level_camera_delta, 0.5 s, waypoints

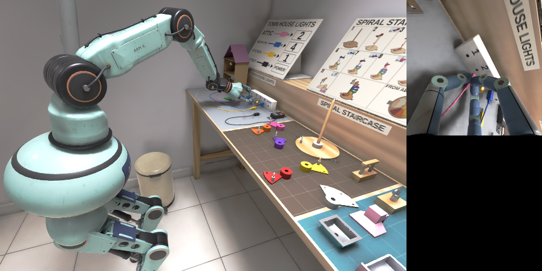R 269 357 1038, 86 43 26, 45 -45 -77, 2, tips 0 -14 144, 1 0 139, -10 7 144. Base. Camera 391, 1 51 86, 100 -1 0

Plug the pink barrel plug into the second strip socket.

R507499502500498501498t500517490i497501499m514479485 B500500500
